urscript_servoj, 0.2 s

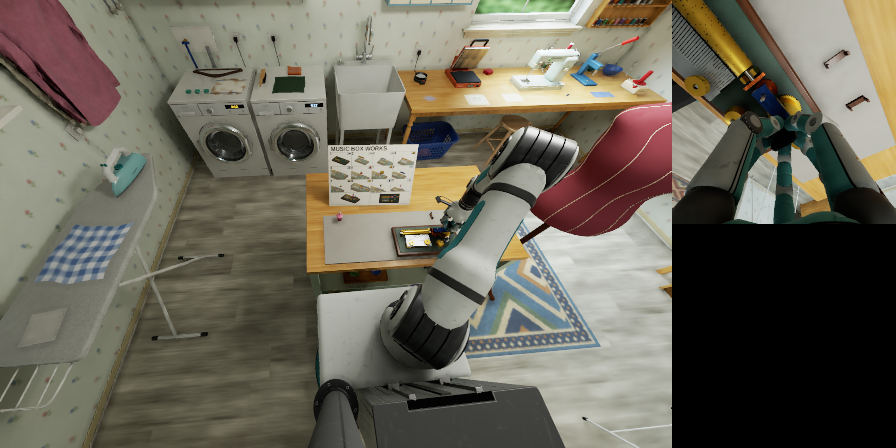R joints 41 53 92 0 35 50, 485 -361 100, 0 0 -100, -3 -100 0, 12, tips 0 -14 147, 13 -4 146, 8 12 146, -8 12 147, -14 -5 146. Torso joints 889. Base. Camera 3 193 941, 53 -5 -84, -9 -100 1
servoj([0.7125, 0.9301, 1.6075, 0.0068, 0.6150, 0.8810])
rq_move(235)
set_thumb([0.000, -0.014, 0.147])
set_index([0.013, -0.004, 0.146])
set_middle([0.008, 0.012, 0.146])
set_ring([-0.008, 0.012, 0.147])
set_little([-0.014, -0.005, 0.146])
set_torso([0.889])
set_base([0.000, 0.000, 0.0000])

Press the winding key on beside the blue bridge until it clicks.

servoj([0.7121, 0.9338, 1.6060, 0.0068, 0.6125, 0.8814])
rq_move(254)
set_thumb([0.000, -0.002, 0.140])
set_index([0.002, 0.001, 0.139])
set_middle([0.000, -0.001, 0.137])
set_ring([0.000, -0.004, 0.137])
set_little([-0.001, 0.000, 0.137])
set_base([0.000, 0.000, 0.0002])
